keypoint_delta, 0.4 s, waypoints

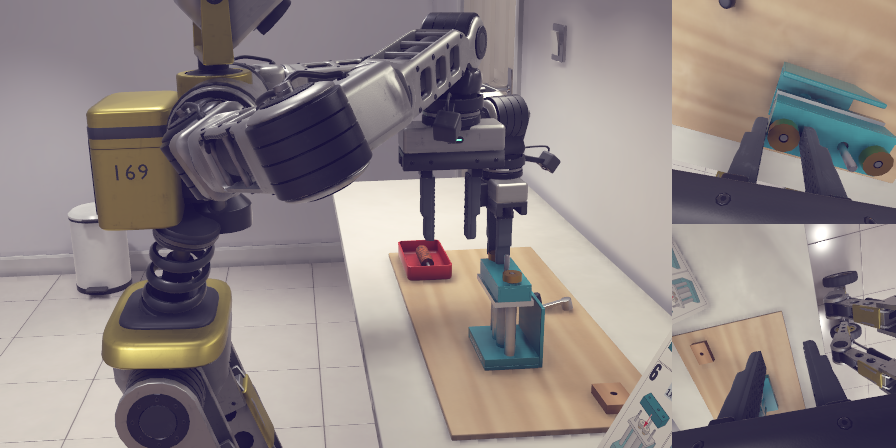R 121 289 924, 0 100 0, -100 0 -5, 36. L 237 425 1230, 0 100 1, 13 1 -99, 31. Base. Camera 581, -1 29 96, 100 3 0

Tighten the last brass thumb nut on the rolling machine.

R500500500 L500500500497500531502501469
